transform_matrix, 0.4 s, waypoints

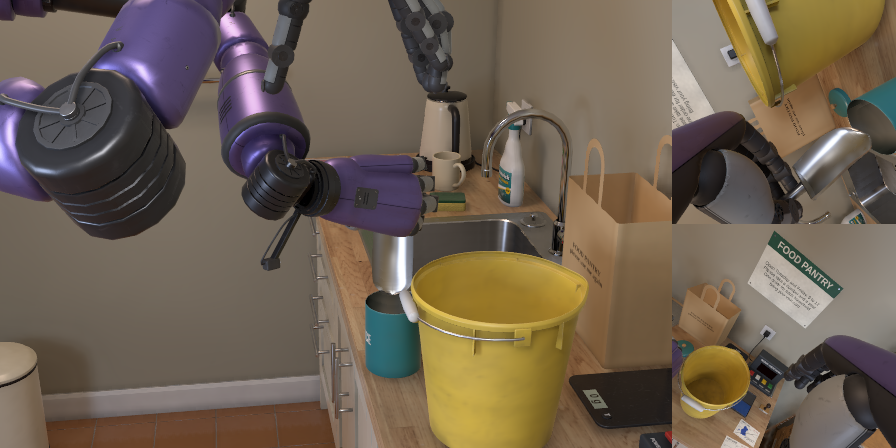R 713 -281 658, 0 0 -100, 100 0 0, 168, tips 26 -18 216, 37 182 218, 7 183 219, -22 184 213, -49 181 180. L 846 139 310, 30 91 -29, -93 35 11, 11, tips 27 -62 217, 36 -100 219, 7 -99 219, -22 -96 212, -49 -99 191. Camera 551 -1501 945, 11 92 -37, 99 -12 -1
right matrix: 0.003 1.000 0.000 0.713 1.000 -0.003 -0.004 -0.281 -0.004 0.000 -1.000 0.658; gripper: 0.168; thumb: 0.026 -0.018 0.216; index: 0.037 0.182 0.218; middle: 0.007 0.183 0.219; ring: -0.022 0.184 0.213; little: -0.049 0.181 0.180
left matrix: -0.201 -0.932 0.303 0.846 -0.239 0.346 0.907 0.139 -0.950 0.110 -0.292 0.310; gripper: 0.011; thumb: 0.027 -0.062 0.217; index: 0.036 -0.100 0.219; middle: 0.007 -0.099 0.219; ring: -0.022 -0.096 0.212; little: -0.049 -0.099 0.191

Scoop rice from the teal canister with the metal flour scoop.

right matrix: 0.003 1.000 0.000 0.713 1.000 -0.003 -0.003 -0.280 -0.003 0.000 -1.000 0.658
left matrix: -0.234 -0.882 0.409 0.851 -0.201 0.455 0.867 0.134 -0.951 0.120 -0.284 0.248; gripper: 0.000; thumb: 0.023 -0.093 0.205; index: 0.035 -0.082 0.212; middle: 0.007 -0.089 0.214; ring: -0.021 -0.091 0.211
